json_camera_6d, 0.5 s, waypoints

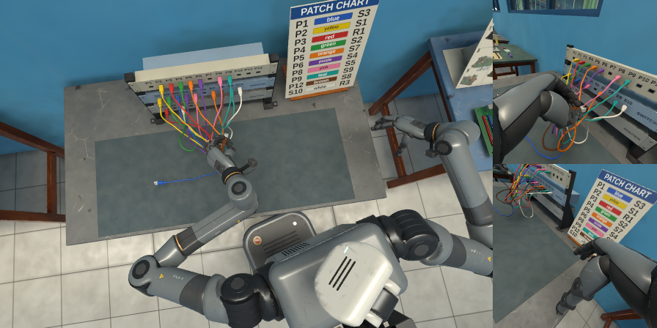R 485 -84 1011, -23 38 89, -56 -80 20, 96, tips 17 -13 122, 29 106 123, 6 107 125, -18 107 121. L -69 -75 977, 19 -58 79, 94 34 3, 5, tips 18 -38 123, 25 -59 124, 6 -60 125, -14 -43 56. Base. Camera 1196, 0 -21 -98
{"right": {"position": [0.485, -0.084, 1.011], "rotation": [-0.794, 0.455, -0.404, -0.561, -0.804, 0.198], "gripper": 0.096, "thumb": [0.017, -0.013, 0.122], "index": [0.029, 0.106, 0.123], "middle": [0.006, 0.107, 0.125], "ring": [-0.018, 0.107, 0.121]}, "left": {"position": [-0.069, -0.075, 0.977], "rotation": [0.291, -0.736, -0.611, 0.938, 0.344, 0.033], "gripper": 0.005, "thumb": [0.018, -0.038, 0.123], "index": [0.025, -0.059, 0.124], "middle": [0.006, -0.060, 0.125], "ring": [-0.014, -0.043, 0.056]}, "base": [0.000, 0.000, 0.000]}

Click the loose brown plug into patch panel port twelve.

{"right": {"position": [0.486, -0.084, 1.012], "rotation": [-0.793, 0.455, -0.405, -0.562, -0.804, 0.197], "gripper": 0.096, "thumb": [0.017, -0.013, 0.122], "index": [0.029, 0.106, 0.124], "middle": [0.006, 0.107, 0.125], "ring": [-0.018, 0.107, 0.121]}, "left": {"position": [-0.002, -0.142, 0.958], "rotation": [0.129, -0.773, -0.620, 0.991, 0.111, 0.068], "gripper": 0.000, "thumb": [0.018, -0.048, 0.120], "index": [0.025, -0.055, 0.123], "middle": [0.006, -0.051, 0.122], "ring": [-0.013, -0.043, 0.056]}, "base": [0.000, 0.000, 0.000]}
